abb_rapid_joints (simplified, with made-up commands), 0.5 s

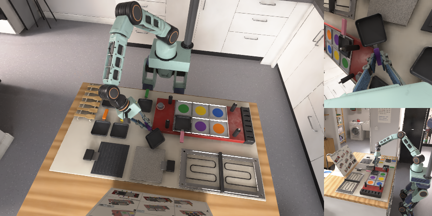R joints 36 46 27 84 13 64 -55, 566 -33 49, -2 53 -85, 54 -71 -45, 17. Torso joints 353. Base. Camera 1036 79 892, -57 -5 -82, -13 99 4
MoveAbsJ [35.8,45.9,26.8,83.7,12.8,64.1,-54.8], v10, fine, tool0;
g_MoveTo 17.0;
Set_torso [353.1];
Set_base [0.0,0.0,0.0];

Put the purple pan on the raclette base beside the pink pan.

MoveAbsJ [34.8,42.8,27.6,81.3,12.0,69.4,-54.1], v100, fine, tool0;
g_MoveTo 8.4;
Set_base [0.0,0.1,0.0];
